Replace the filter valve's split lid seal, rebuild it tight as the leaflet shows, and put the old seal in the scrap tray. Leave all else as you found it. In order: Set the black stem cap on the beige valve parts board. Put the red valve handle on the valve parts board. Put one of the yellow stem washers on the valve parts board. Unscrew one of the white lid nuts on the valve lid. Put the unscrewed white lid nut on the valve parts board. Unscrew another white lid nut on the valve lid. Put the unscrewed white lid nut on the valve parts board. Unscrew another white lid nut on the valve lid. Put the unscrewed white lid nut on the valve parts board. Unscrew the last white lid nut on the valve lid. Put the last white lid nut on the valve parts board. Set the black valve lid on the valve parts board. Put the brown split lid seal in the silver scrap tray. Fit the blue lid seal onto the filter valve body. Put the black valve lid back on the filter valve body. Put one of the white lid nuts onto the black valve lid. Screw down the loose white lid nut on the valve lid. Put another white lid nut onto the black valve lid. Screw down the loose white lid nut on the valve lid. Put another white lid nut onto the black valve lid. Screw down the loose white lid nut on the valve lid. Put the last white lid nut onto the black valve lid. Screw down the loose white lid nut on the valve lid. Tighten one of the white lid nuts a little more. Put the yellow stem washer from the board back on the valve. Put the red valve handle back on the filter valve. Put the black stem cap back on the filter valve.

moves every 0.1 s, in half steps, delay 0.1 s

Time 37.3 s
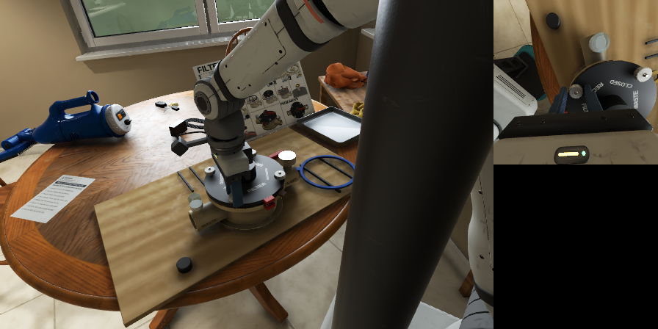C535 R483602363501600500493500600034e542497309

R499500498500610500500
R500500500500612500500
R500498500498610501500
R500500500498610501500
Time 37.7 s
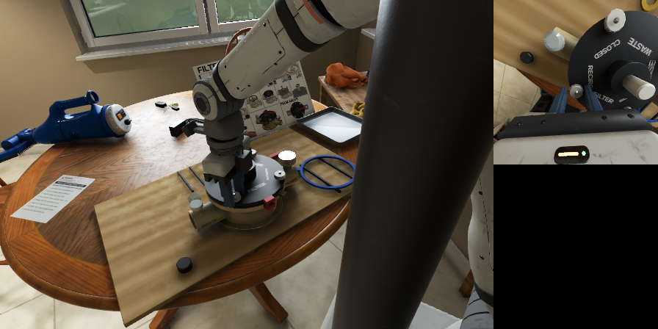C535 R483602363500600500561500579034e542497309

R502500499499610498500
R500500500499610498500
R498500501500610500500
R500500500500610500500
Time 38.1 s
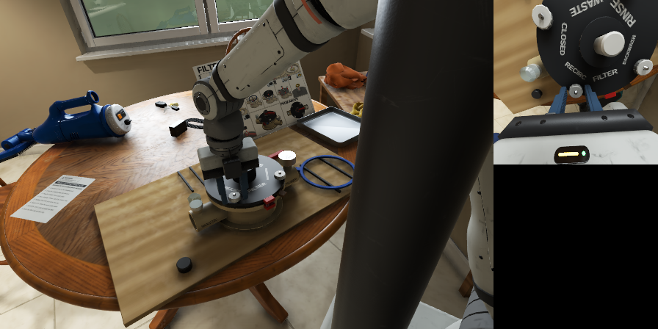C535 R483602363500600500600500507034e542497309

R500498500500610500500
R500498500500610500500
R500500500498610501500
R500500500498612501500
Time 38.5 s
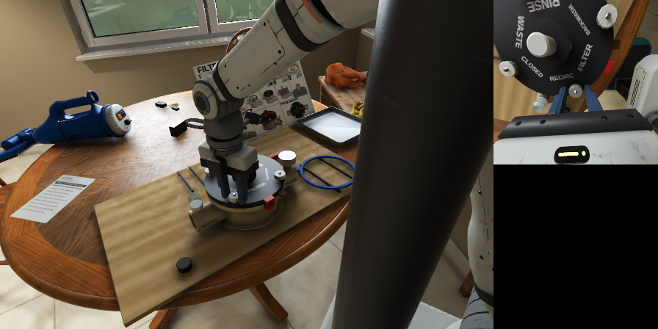C535 R483602363500600499565500424034e542497309

R500500500500612500500
R500500500500610500500
R500500500500610500500
R500500500499610498500
